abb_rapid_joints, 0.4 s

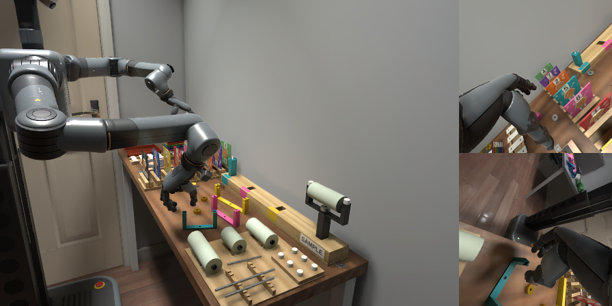R joints 2 71 -6 99 100 -101 -151, 415 -435 79, 30 25 -92, -90 40 -19, 40, tips 17 19 123, 26 75 125, 6 75 125, -13 41 66. L joints 77 58 -72 105 -122 68 -116, 558 46 206, 0 0 -100, -99 12 0, 96, tips 17 13 122, 29 -106 123, 6 -107 125, -18 -107 121. Torso joints 691. Base. Camera 201 -1204 476, 41 87 -29, 91 -42 2
T_ROB_R: MoveAbsJ [1.8,70.6,-6.2,99.0,99.8,-101.1,-151.0], vmax, fine, tool0;
T_ROB_R: g_MoveTo 39.9;
T_ROB_R: Set_thumb [16.5,18.6,123.4];
T_ROB_R: Set_index [26.1,75.1,124.9];
T_ROB_R: Set_middle [5.6,74.8,124.8];
T_ROB_R: Set_ring [-13.1,40.6,66.4];
T_ROB_L: MoveAbsJ [77.5,57.5,-71.7,105.5,-121.8,67.9,-116.0], vmax, fine, tool0;
T_ROB_L: g_MoveTo 96.0;
T_ROB_L: Set_thumb [16.9,12.6,122.0];
T_ROB_L: Set_index [29.1,-106.0,123.5];
T_ROB_L: Set_middle [5.6,-106.9,124.6];
T_ROB_L: Set_ring [-18.0,-107.0,121.0];
Set_torso [691.4];
Set_base [0.0,0.0,0.0];

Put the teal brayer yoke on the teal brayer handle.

T_ROB_R: MoveAbsJ [2.8,68.3,-9.3,96.9,96.5,-99.3,-152.6], vmax, fine, tool0;
T_ROB_R: g_MoveTo 40.0;
T_ROB_R: Set_thumb [16.6,18.3,123.4];
T_ROB_R: Set_index [25.9,75.1,124.9];
T_ROB_R: Set_ring [-13.2,40.5,66.4];
